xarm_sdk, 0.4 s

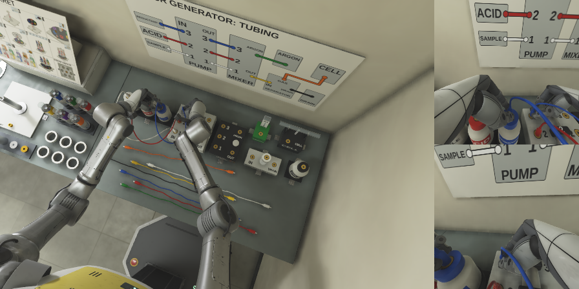R 730 122 84, 2 60 -80, 99 -13 -8, 1, tips 16 36 135, 18 56 136, 7 49 67, -11 46 60. L 684 216 150, 18 -56 -81, -96 -27 -3, 0, tips 17 -40 134, 18 -61 136, 7 -49 67, -11 -47 60. Base. Camera 372 -164 1231, 22 8 -97, 35 -94 0
right.set_servo_cartesian([730.1, 122.0, 84.3, -174.5, -36.8, 79.3])
right.set_gripper_position(7)
right.move_thumb(16.0, 35.5, 135.3)
right.move_index(18.4, 56.4, 136.0)
right.move_middle(7.0, 48.7, 67.4)
right.move_ring(-10.8, 46.4, 60.0)
left.set_servo_cartesian([684.5, 215.5, 150.1, -178.2, -35.7, -75.6])
left.set_gripper_position(0)
left.move_thumb(16.8, -40.2, 134.1)
left.move_index(17.7, -61.2, 136.1)
left.move_middle(7.0, -48.7, 67.4)
left.move_ring(-10.7, -46.9, 60.1)
base.move(0.0, 0.0, 0.0)

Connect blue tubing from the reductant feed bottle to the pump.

right.set_servo_cartesian([728.7, 121.4, 71.5, -174.2, -36.2, 79.0])
right.set_gripper_position(0)
right.move_thumb(21.0, 75.6, 117.3)
right.move_index(25.2, 19.7, 115.0)
right.move_middle(7.0, 48.3, 67.7)
right.move_ring(-10.8, 45.6, 60.6)
left.set_servo_cartesian([685.1, 215.4, 142.0, -178.8, -35.5, -75.2])
left.set_gripper_position(5)
left.move_thumb(20.8, -75.0, 117.1)
left.move_index(24.3, -26.0, 117.0)
left.move_middle(6.9, -48.7, 67.4)
left.move_ring(-10.7, -46.3, 60.2)
base.move(0.1, 0.2, 0.0)
